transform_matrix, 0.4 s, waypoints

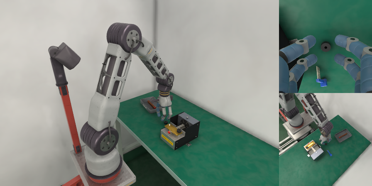R 752 88 62, 0 1 -100, 25 97 1, 30, tips 19 -23 147, 18 23 147, -18 23 147, -18 -23 147. Base. Camera 118 -625 715, 48 74 -46, 83 -56 -3
matrix: -0.967 0.254 0.004 0.752 0.254 0.967 0.005 0.088 -0.002 0.006 -1.000 0.062; gripper: 0.030; thumb: 0.019 -0.023 0.147; index: 0.018 0.023 0.147; middle: -0.018 0.023 0.147; ring: -0.018 -0.023 0.147
base: 0.000 0.000 0.000

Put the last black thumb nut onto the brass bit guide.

matrix: -0.967 0.255 0.013 0.753 0.255 0.967 -0.003 0.088 -0.014 0.000 -1.000 0.016; index: 0.018 0.024 0.147; middle: -0.018 0.024 0.146; ring: -0.018 -0.023 0.146
